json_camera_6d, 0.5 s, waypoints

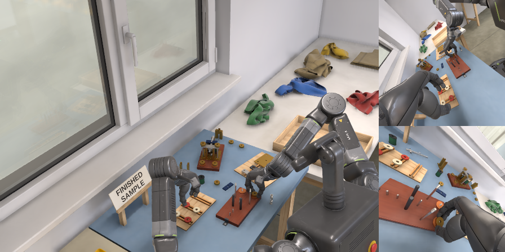R 262 268 1654, 3 84 54, -65 -39 65, 18, tips 14 30 124, 24 63 125, 6 63 124, -10 40 58, -21 40 52. L -1 245 1417, 4 84 54, -55 47 -69, 39, tips 15 -20 125, 24 -74 125, 7 -74 126, -10 -40 66, -22 -39 59. Base. Camera 1167, -4 -84 -54
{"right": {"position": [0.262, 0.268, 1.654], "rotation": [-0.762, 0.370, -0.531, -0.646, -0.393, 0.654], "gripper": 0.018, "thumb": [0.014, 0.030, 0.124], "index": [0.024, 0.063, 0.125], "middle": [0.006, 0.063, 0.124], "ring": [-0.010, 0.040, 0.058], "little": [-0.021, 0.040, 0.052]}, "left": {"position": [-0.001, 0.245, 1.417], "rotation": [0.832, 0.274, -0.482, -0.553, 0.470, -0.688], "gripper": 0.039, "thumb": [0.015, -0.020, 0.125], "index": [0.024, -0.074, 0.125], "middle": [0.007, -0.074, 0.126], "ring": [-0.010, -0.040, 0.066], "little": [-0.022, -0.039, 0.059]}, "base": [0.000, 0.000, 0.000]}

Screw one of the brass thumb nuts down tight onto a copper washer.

{"right": {"position": [0.261, 0.267, 1.654], "rotation": [-0.989, -0.050, 0.137, 0.142, -0.547, 0.825], "gripper": 0.018, "thumb": [0.014, 0.030, 0.124], "index": [0.024, 0.063, 0.125], "middle": [0.006, 0.064, 0.124], "ring": [-0.010, 0.040, 0.058], "little": [-0.021, 0.039, 0.053]}, "left": {"position": [-0.001, 0.246, 1.417], "rotation": [0.827, 0.279, -0.488, -0.561, 0.468, -0.683], "gripper": 0.039, "thumb": [0.015, -0.020, 0.125], "index": [0.024, -0.074, 0.125], "middle": [0.007, -0.074, 0.126], "ring": [-0.010, -0.040, 0.065], "little": [-0.022, -0.039, 0.060]}, "base": [0.000, 0.000, 0.000]}
